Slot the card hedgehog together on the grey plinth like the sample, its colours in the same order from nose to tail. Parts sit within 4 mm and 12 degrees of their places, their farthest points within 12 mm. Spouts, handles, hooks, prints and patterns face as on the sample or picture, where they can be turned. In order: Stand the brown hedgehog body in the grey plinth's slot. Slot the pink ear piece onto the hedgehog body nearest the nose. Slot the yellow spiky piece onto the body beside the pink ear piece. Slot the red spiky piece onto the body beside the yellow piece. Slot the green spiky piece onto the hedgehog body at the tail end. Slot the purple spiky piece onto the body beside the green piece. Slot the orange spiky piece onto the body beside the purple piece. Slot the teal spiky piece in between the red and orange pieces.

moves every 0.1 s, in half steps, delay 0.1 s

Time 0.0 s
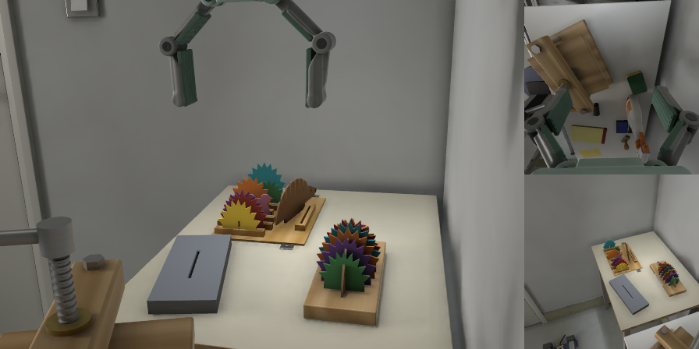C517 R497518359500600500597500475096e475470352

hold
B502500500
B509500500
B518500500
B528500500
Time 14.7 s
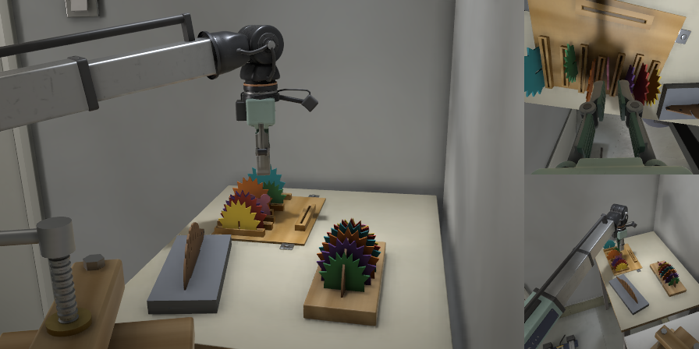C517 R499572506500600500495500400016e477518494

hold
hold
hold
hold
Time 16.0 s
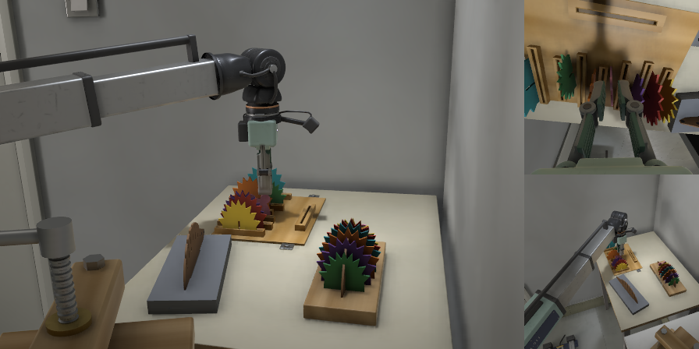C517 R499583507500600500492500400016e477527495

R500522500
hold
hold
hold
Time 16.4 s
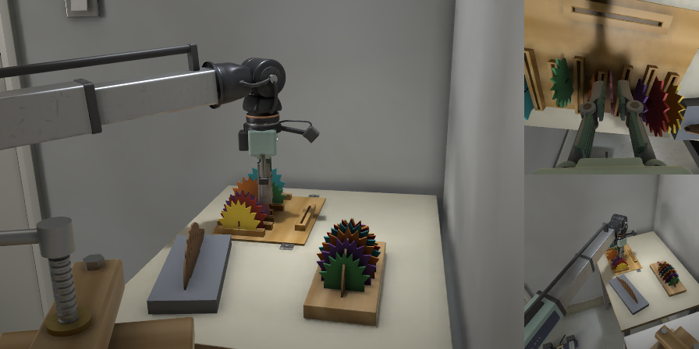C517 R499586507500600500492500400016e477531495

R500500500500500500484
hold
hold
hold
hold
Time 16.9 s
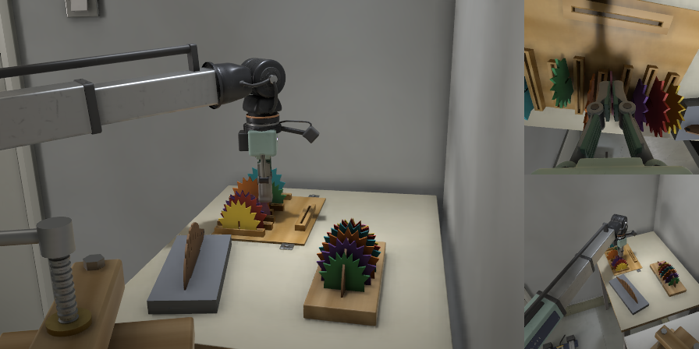C517 R499586507500600500492500400002e477531495

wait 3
R500494500
R500482500
R500454500
R500426500
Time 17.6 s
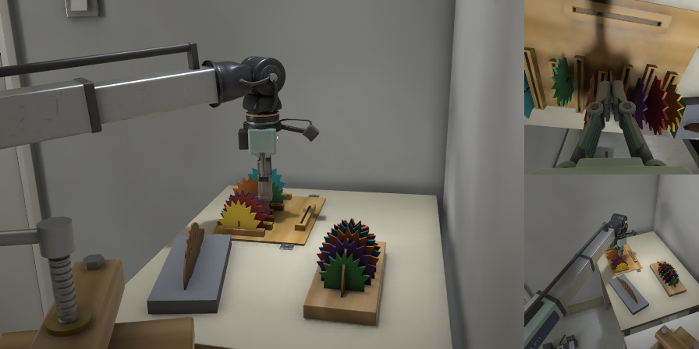C517 R499585507500600500492500400002e477530495

R497402493
R491392482
R474408456
R459430429502498501500
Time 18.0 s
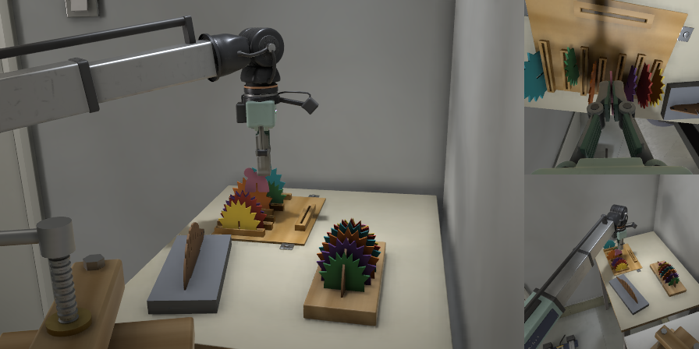C517 R498570505500600500492500400002e477519494

R442460403
R431480384500496500500
R425494375499496502500
R423498371
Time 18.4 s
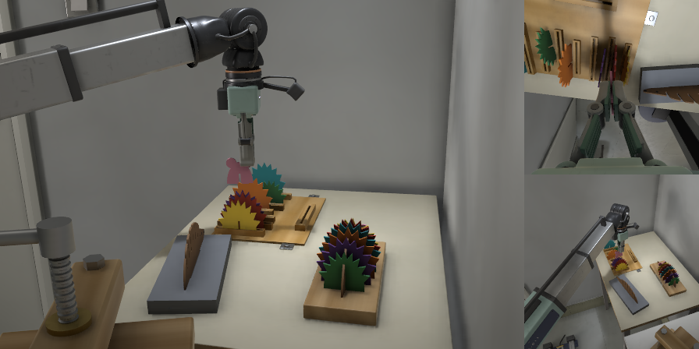C517 R490564490500600500494500400002e469511482

R425506375499496502500
R429512383
R445526406
R461536433500498500500
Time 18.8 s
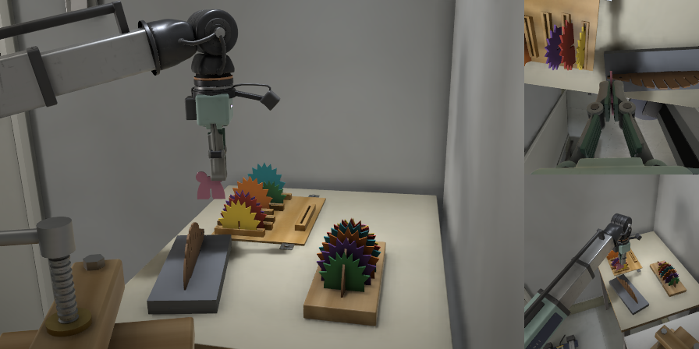C517 R478564471500600500496500400002e457512463

R478536461
R488528482
R496516492
hold
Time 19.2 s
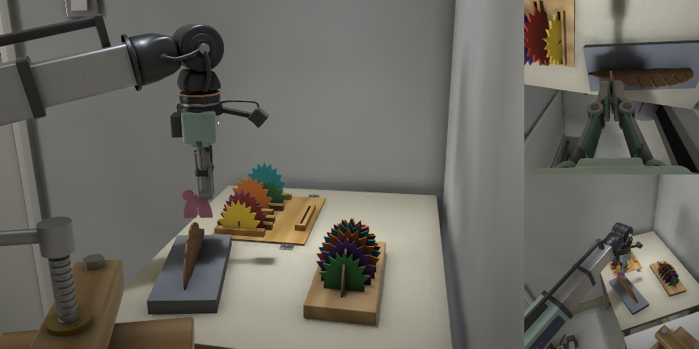C517 R475570464500600500496500400002e452516456

hold
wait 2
R500504500498500499500
R500508500496500499500
R499522502
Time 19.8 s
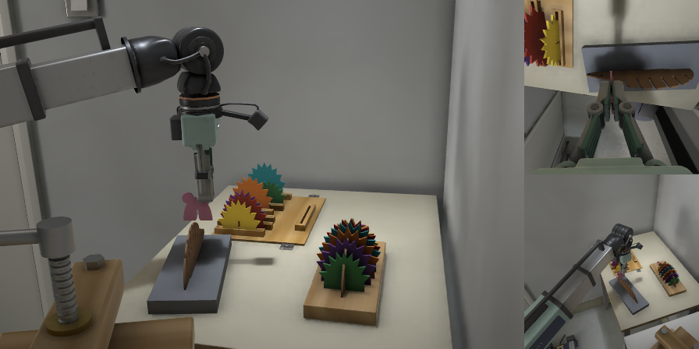C517 R475570464500600500496500400002e452517455

R499534502
R500546500
R500552500
R500548500
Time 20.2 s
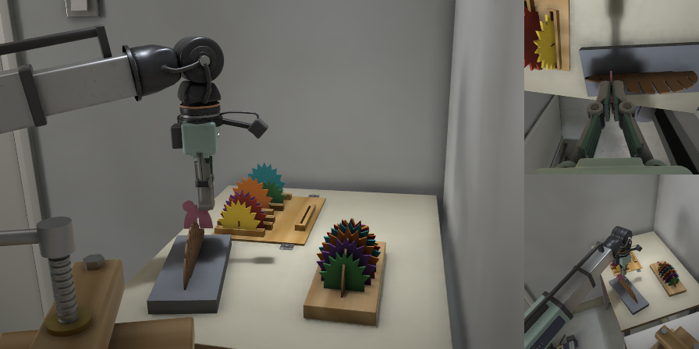C517 R475575464500600498496498400002e452521456

R500544500
R500536500
R500530500
R500524500
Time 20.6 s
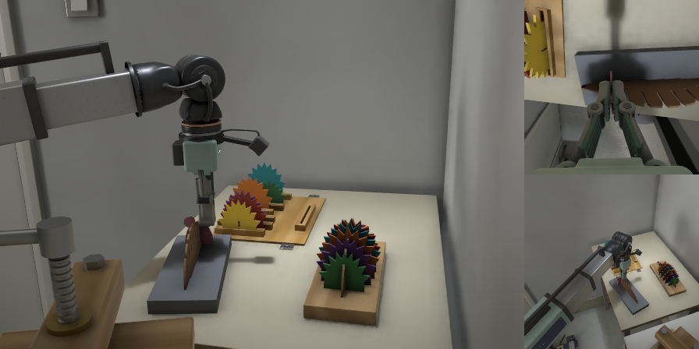C517 R475581464500600498496498400002e452527456

R500520500
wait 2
R500512500
R500506500
R500500500
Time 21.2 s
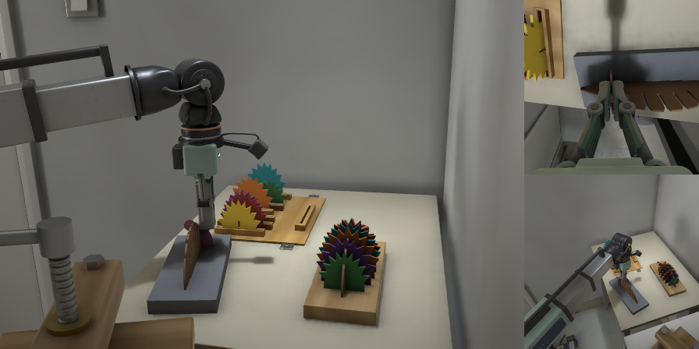C517 R474582464500600499496499400002e452528456

R500496500
hold
hold
R500496500
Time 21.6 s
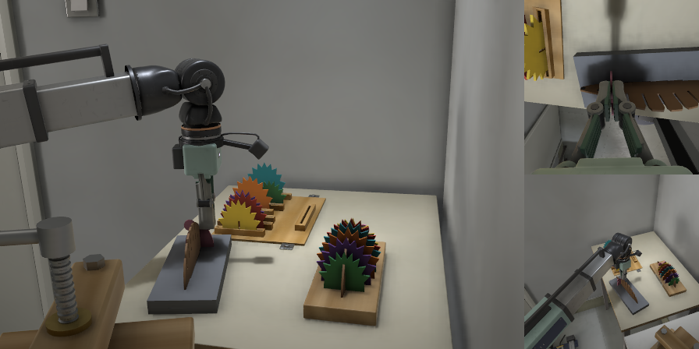C517 R475582464500600498496498400002e451528456

hold
hold
hold
R500502500
R500506500500500500514
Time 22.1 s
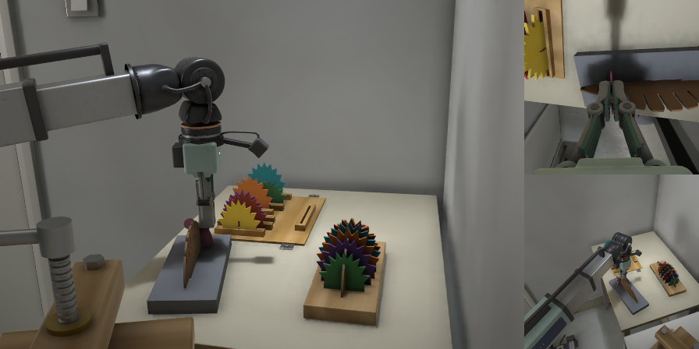C517 R475582464500600498496498400002e451527456

hold
hold
hold
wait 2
R500496500
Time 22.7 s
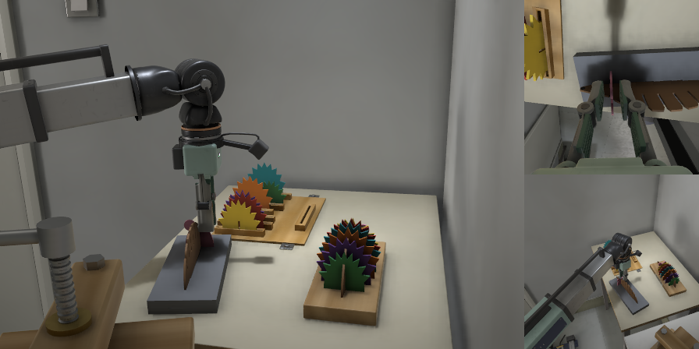C517 R475582464500600498496498400020e451528456

R502486501
R503468502
R506454509500502500500
R518448524500508500500
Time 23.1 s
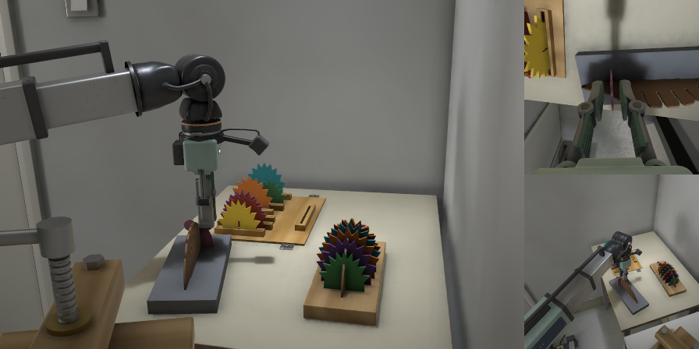C517 R475580464500600498496498400020e452526456

R532454543500514500500
R550470565502520501500
R562484583503524499489
R566494588503526499500
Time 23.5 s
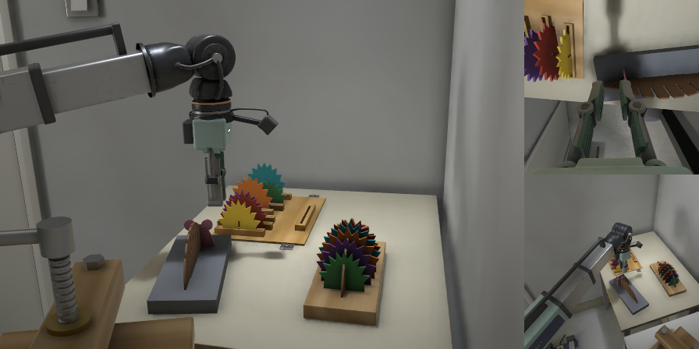C517 R480573471500600499489499401020e456520461

R562498583503524499500
R549502564503520499500
R533504544
R518506524
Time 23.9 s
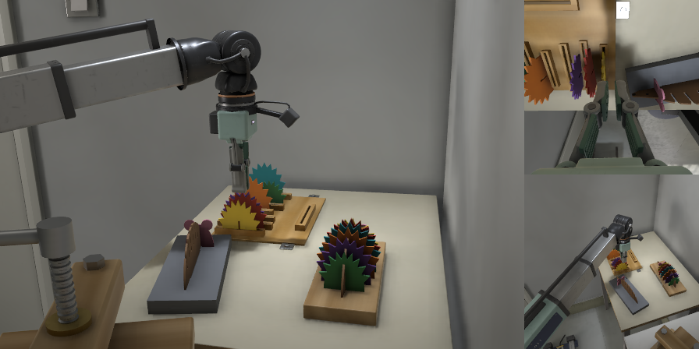C517 R489573483500600500476500403008e466519473

R507506512500504500500
R502504504500502500500
hold
hold
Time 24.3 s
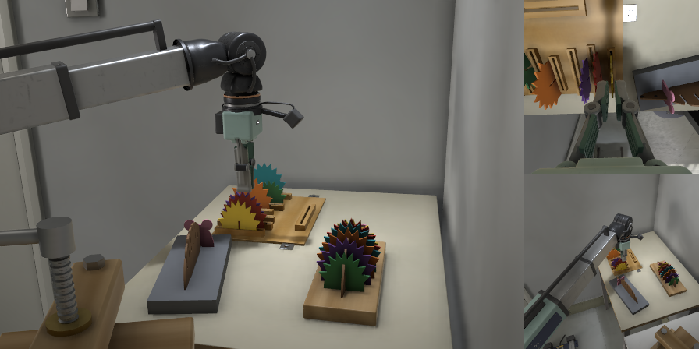C517 R490573486500600500474500403008e468520475

R500504500
R500508500
R500520500
R500532500
R500542500
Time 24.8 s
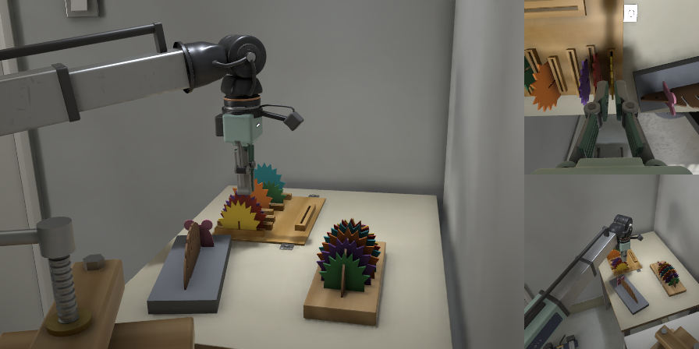C517 R490575486500600500474500403008e468521475

R500544500
R500536500
R500524500
hold
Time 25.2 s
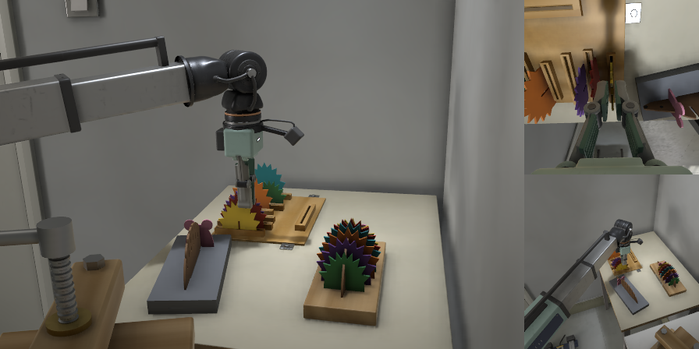C517 R490582486500600500474500403008e468526475

hold
R500502500
R500502500500500500492
hold
hold
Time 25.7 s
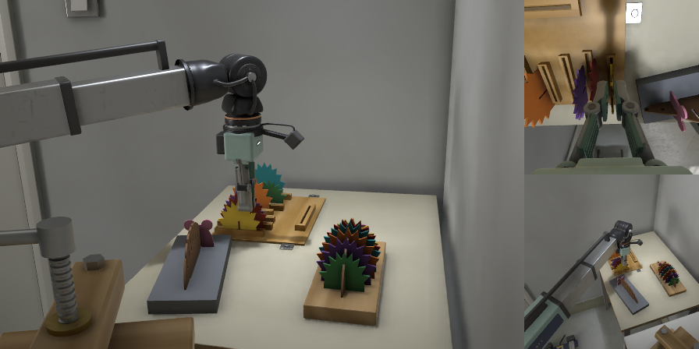C517 R490583486500600500474500403008e468528475

hold
hold
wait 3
R500492500
R500480500
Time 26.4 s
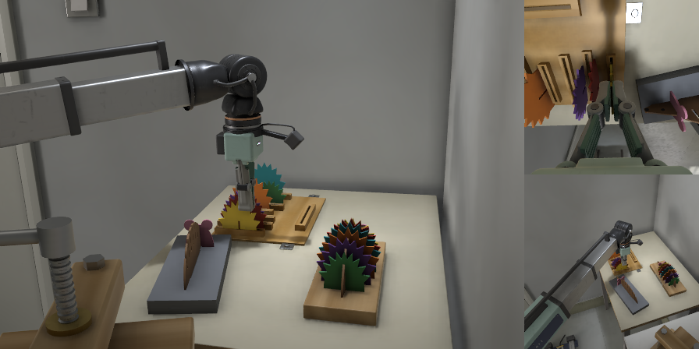C517 R490583486500600500474500403002e468528475

R499454497
R496426495
R487402479500496500500
R476392460500490500500
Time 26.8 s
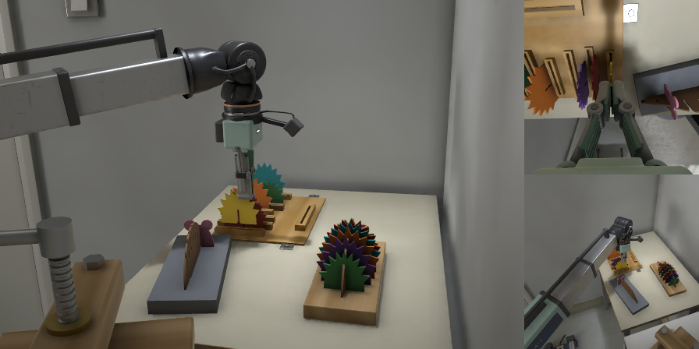C517 R490575485500600500474500403002e468523475

R457410431500482500500
R443434406500476500500
R432464389500472500500
R432486389499472502500
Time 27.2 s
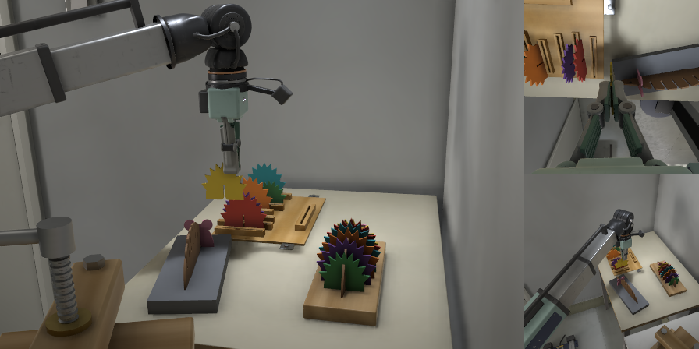C517 R484561474500600501484501401002e463510467

R443502409497478501500
R460514434497484501500
R477518463
R488516482
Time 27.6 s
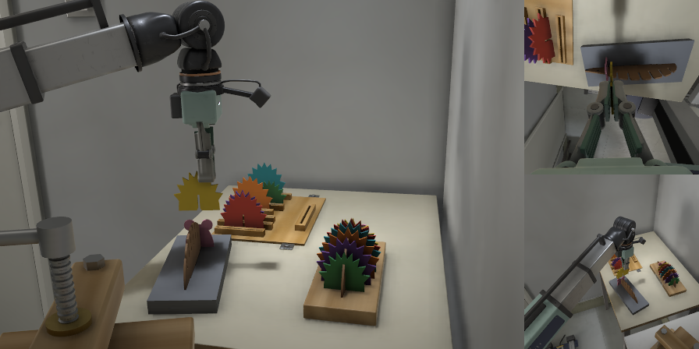C517 R475561460500600500495500400002e453509453

R496510492500498500500
R499504497
hold
hold
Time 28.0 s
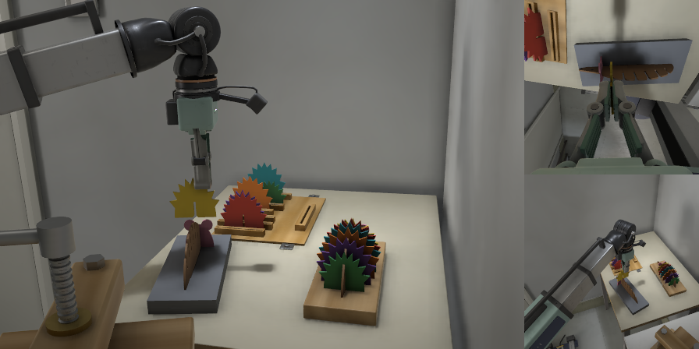C517 R475563459500600500497500400002e451511451

R500502500
R500508500
R500520500
R500532500503500499500
R500544500
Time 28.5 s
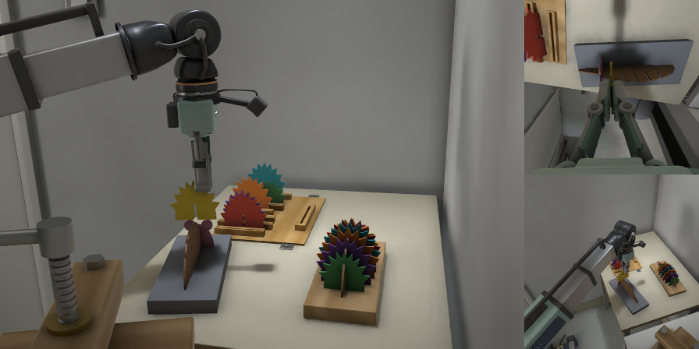C517 R475565459500600500497500400002e452512451

R500554500
R500558500500500500500
R500558500
R500550500
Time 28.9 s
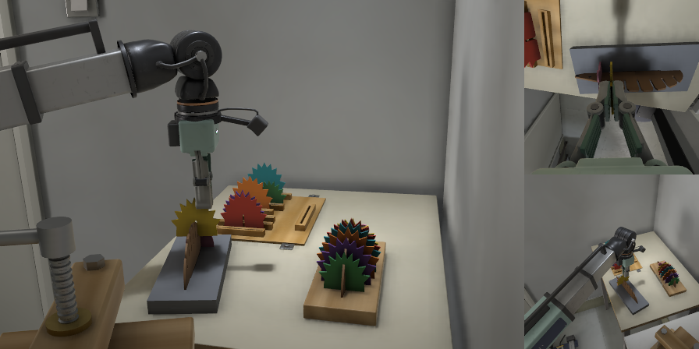C517 R475572459500600501497501400002e451518450

R500540500
R500532500
R500526500
R500522500
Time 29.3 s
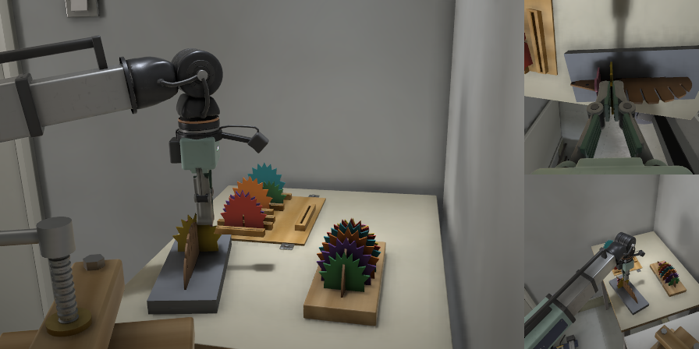C517 R475579459500600501497501400003e451524451

R500520500
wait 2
R500512500
R500504500
R500500500
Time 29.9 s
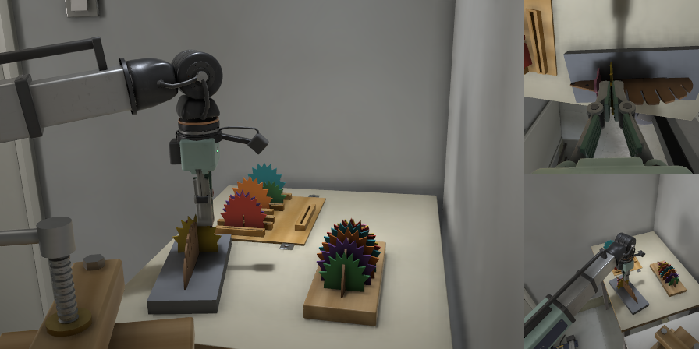C517 R475579459500600501497501400002e451525451

R500496500
R500494500
hold
R500496500
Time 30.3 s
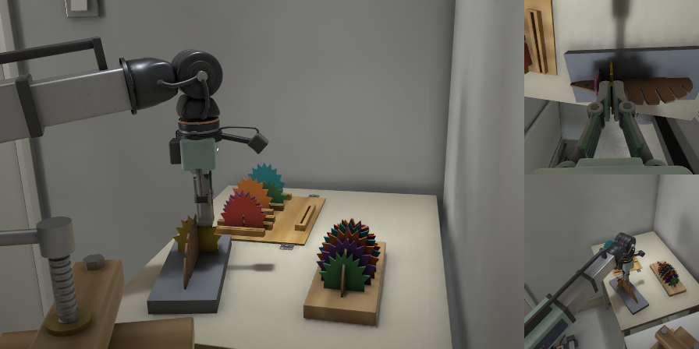C517 R475578459500600501497501400002e451524451

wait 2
R500502500
R500506500500500500510
R500506500500500500503
hold
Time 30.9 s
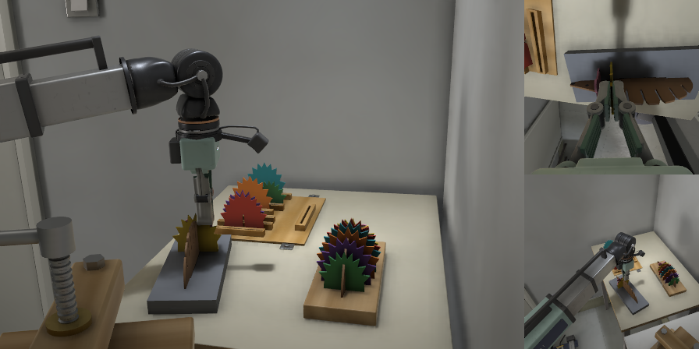C517 R475578459500600501497501400002e451524451

hold
hold
hold
hold
hold
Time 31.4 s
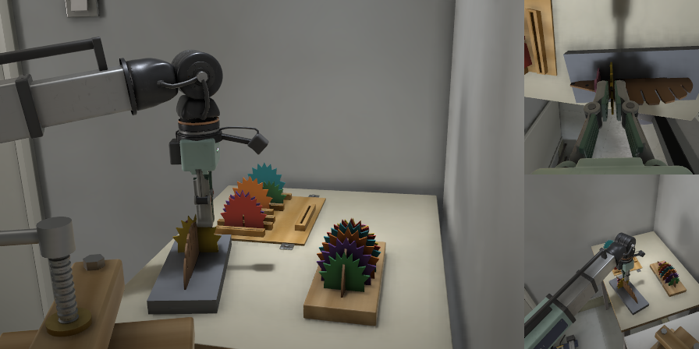C517 R475579459500600501497501400008e451525451

hold
R500494500
R500486500
R500470500
R501460503
R507460514500502500500
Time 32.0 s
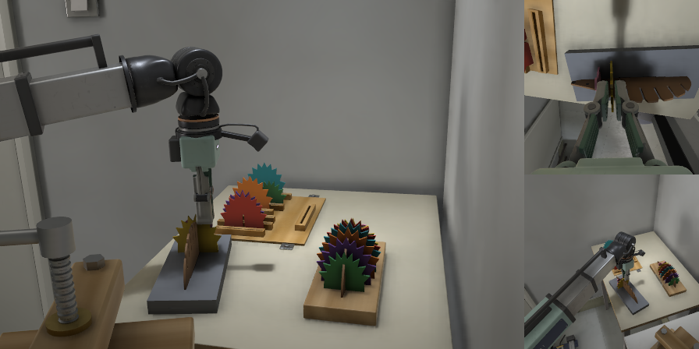C517 R475577459500600501497501400008e451523451

R513470531500504500500
R526482558500508500500
R537492585500512500500
R546498608500514500500
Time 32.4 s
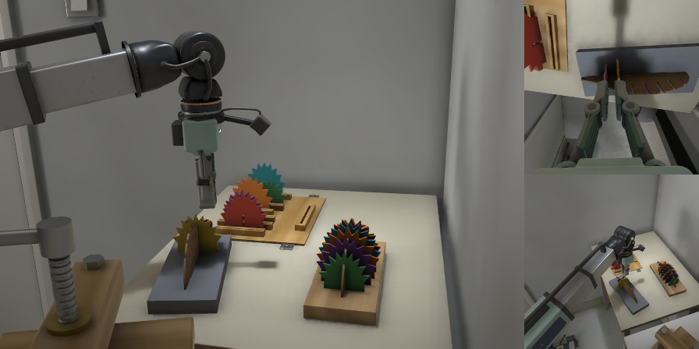C517 R476572463500600501495501400008e453518454

R551500618500516500500
R551502618500516500500
R547502609500514500500
R537506585500512500500
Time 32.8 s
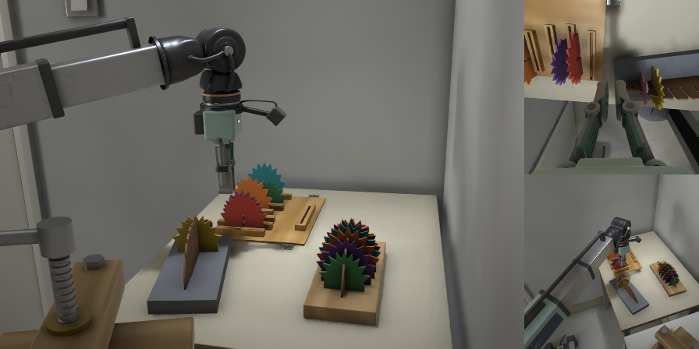C517 R483571480500600500487500401008e461518470

R525510560
R512512532
R506512516
hold
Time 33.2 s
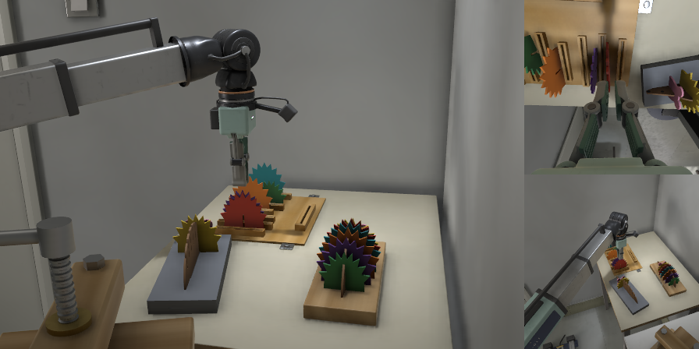C517 R488573491500600500482500402008e466519480

hold
hold
hold
R500504500
R501510498
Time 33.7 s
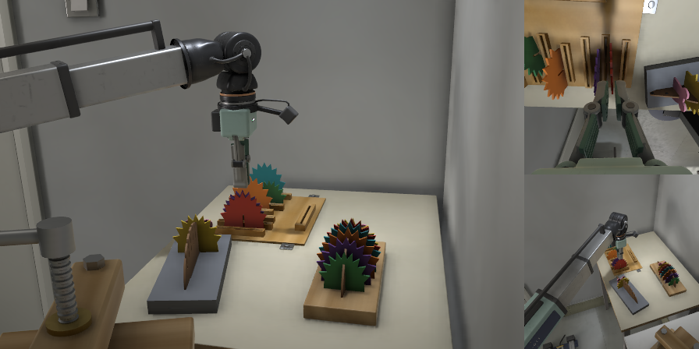C517 R488573492500600500482500402008e466520481

R501520498
R498528499
R498528499
R500522500
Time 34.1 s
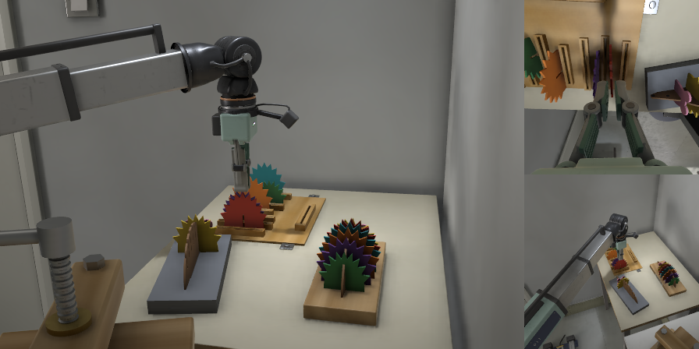C517 R488576492500600500482500402008e466522481

R500512500
hold
hold
R500500500500500500492
